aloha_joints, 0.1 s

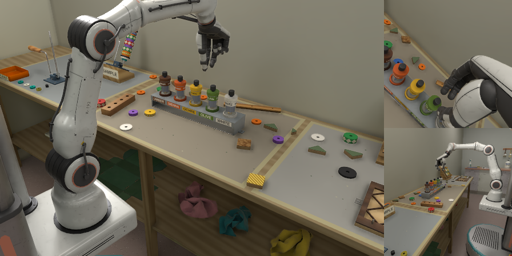R joints -1 13 76 -3 66 -42, 708 73 1083, 0 0 -100, 94 35 0, 27, tips 21 42 177, 34 91 178, 9 90 178, -14 57 94, -30 56 84. Torso joints 375. Base. Camera -250 -747 1518, 63 59 -50, 69 -73 1
[-0.009, 0.232, 1.326, -0.059, 1.152, -0.740, 0.19, 0.021, 0.042, 0.177, 0.034, 0.091, 0.178, 0.009, 0.090, 0.178, -0.014, 0.057, 0.094, -0.030, 0.056, 0.084, 0.375, 0.000, 0.000, 0.000]

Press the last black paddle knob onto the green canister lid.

done
